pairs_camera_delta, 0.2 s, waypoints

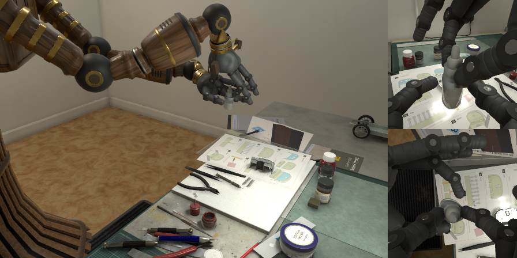R 108 -114 996, 21 73 65, 84 21 -51, 16, tips 0 -18 144, 23 78 145, 0 16 146, -23 78 145. L 105 -91 1016, 48 53 -70, -87 19 -45, 35, tips 0 27 145, 23 -92 138, 0 -26 146, -23 -92 138. Camera 1239, 2 -91 -42

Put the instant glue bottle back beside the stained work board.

R: position x=+0 y=+0 z=-2 grip=-15 thumb thumb_x=+0 thumb_y=+11 thumb_z=-4 index index_x=+0 index_y=+0 index_z=+0 middle middle_x=+0 middle_y=-17 middle_z=-7 ring ring_x=+0 ring_y=+0 ring_z=-1 | L: position x=+0 y=-1 z=+1 grip=+1 thumb thumb_x=+0 thumb_y=+0 thumb_z=+0 index index_x=+0 index_y=-10 index_z=-8 middle middle_x=+0 middle_y=-1 middle_z=+0 ring ring_x=+0 ring_y=-10 ring_z=-8
